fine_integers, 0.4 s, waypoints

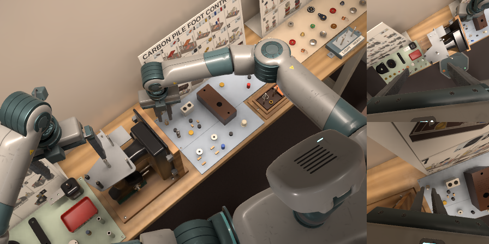R 580 195 55, -1 0 -100, -17 -98 0, 24. L 361 451 400, 0 0 -100, 0 -100 0, 128. Base. Camera -54 238 1260, 44 -7 -90, -33 -94 -9
57969,19458,5489,-31276,2749,89,2386,36127,45107,39998,31398,21,-34,12800,0,0,0

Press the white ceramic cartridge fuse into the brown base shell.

57979,19406,2930,-31271,2752,84,2386,36131,45088,40001,31407,21,-18,12800,-5,-1,2
